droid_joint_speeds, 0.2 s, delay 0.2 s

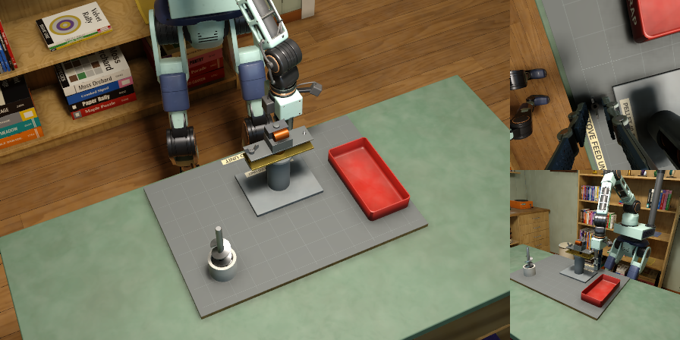R joints 2 49 22 96 -25 40 109, 538 131 42, 0 1 -100, 97 24 0, 27. Torso joints 382. Base. Camera 1741 -119 1388, -64 9 -77, 18 98 -3

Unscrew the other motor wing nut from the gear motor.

[0.24, -0.27, 0.21, -0.10, 0.09, 0.40, -0.18, 0.80, -0.001, 0.000, 0.000, 0.00]
